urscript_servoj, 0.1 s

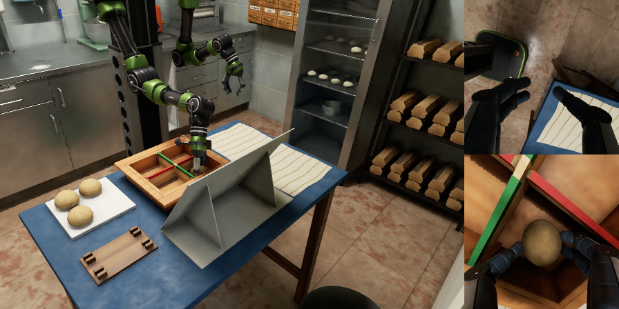R joints -2 28 68 -30 -72 -125, 675 -246 35, -3 2 -100, -66 75 4, 49, tips 0 -34 145, 12 33 146, -12 33 146. L joints -2 -20 140 -11 -81 -165, 371 233 129, 0 0 -100, 97 26 0, 32, tips 0 25 146, 12 -24 146, -12 -24 146. Torso joints 698. Base. Camera 1427 -855 731, -58 61 -54, 70 71 3
servoj([-0.0408, 0.4870, 1.1797, -0.5301, -1.2594, -2.1892]) # right
rq_move(155) # right
set_thumb([0.000, -0.034, 0.145]) # right
set_index([0.012, 0.033, 0.146]) # right
set_middle([-0.012, 0.033, 0.146]) # right
servoj([-0.0276, -0.3539, 2.4439, -0.1869, -1.4164, -2.8848]) # left
rq_move(191) # left
set_thumb([0.000, 0.025, 0.146]) # left
set_index([0.012, -0.024, 0.146]) # left
set_middle([-0.012, -0.024, 0.146]) # left
set_torso([0.698])
set_base([0.000, 0.000, 0.0000])

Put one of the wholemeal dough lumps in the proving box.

servoj([-0.0413, 0.4859, 1.2259, -0.5247, -1.2977, -2.2124]) # right
rq_move(150) # right
set_thumb([0.000, -0.036, 0.145]) # right
set_index([0.012, 0.035, 0.146]) # right
set_middle([-0.012, 0.035, 0.146]) # right
servoj([-0.0275, -0.3543, 2.4447, -0.1868, -1.4166, -2.8850]) # left
set_index([0.012, -0.024, 0.147]) # left
set_middle([-0.012, -0.024, 0.147]) # left
